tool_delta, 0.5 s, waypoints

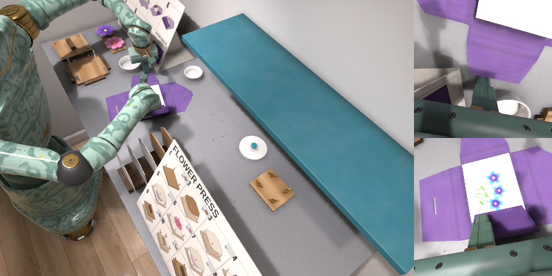R -199 835 680, -16 86 49, 95 -1 33, 0. L -225 851 910, -3 100 7, -94 -1 -33, 0. Base. Camera 870, 4 83 55, 100 -5 0

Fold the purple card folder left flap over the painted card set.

R498500505500500500500 L516500471500496501500 B500500500
